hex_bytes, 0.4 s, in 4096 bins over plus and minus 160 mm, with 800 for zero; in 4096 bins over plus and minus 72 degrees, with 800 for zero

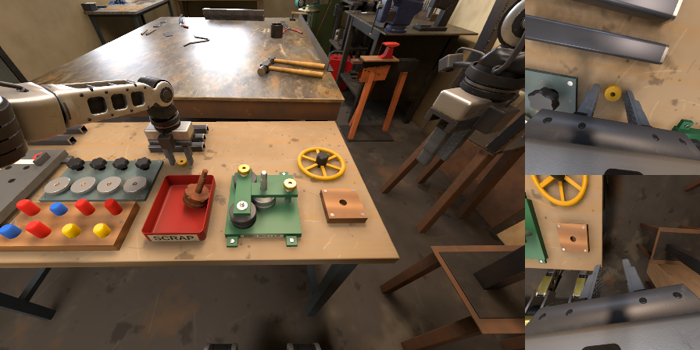R 324 252 298, 0 100 0, 96 0 29, 36. L -243 415 465, 0 100 0, 100 0 -2, 44. Base. Head 0 46. Camera 1234, 0 72 70, 100 0 0

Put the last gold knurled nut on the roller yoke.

800800800800800800ABE7FD8098298008008009A6800800800800800
